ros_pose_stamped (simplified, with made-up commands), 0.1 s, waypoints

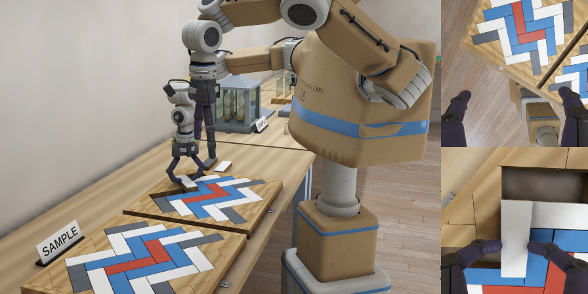R 398 -331 43, 0 0 -100, -99 -17 0, 32, tips 0 -24 130, 0 25 131. L 442 166 330, 0 0 -100, 0 -100 0, 126, tips 0 75 146, 0 -74 147. Base. Camera 665 1171 638, -24 -92 -30, -97 25 -1
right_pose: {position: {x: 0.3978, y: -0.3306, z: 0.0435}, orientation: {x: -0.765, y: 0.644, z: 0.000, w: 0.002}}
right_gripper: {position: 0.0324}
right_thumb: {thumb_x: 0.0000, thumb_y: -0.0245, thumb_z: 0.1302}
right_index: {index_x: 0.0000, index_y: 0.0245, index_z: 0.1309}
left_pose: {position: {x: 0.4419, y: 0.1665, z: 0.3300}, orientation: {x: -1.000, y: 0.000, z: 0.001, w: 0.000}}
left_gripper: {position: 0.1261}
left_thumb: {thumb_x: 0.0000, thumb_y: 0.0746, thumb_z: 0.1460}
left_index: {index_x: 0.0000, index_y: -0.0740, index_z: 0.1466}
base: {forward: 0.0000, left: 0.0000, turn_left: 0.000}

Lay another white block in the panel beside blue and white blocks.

right_pose: {position: {x: 0.3973, y: -0.3299, z: 0.0368}, orientation: {x: -0.762, y: 0.647, z: 0.000, w: 0.002}}
right_gripper: {position: 0.0181}
right_thumb: {thumb_x: 0.0000, thumb_y: -0.0160, thumb_z: 0.1261}
right_index: {index_x: 0.0000, index_y: 0.0106, index_z: 0.1248}
left_pose: {position: {x: 0.4418, y: 0.1667, z: 0.3301}, orientation: {x: -1.000, y: 0.000, z: 0.000, w: 0.000}}
